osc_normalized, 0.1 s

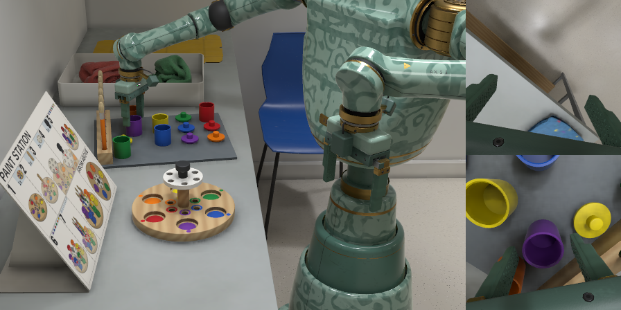R 406 -558 61, 1 1 -100, 83 56 1, 65. L 410 370 272, 1 0 -100, 0 100 0, 110. Base. Camera 1136 1109 843, -49 -75 -45, -84 54 1

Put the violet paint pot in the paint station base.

[0.001, -0.001, -0.008, 0.000, 0.000, 0.000, -0.19, 0.000, 0.000, 0.000, 0.000, 0.000, 0.000, -1.00, 0.000, 0.000, 0.000]
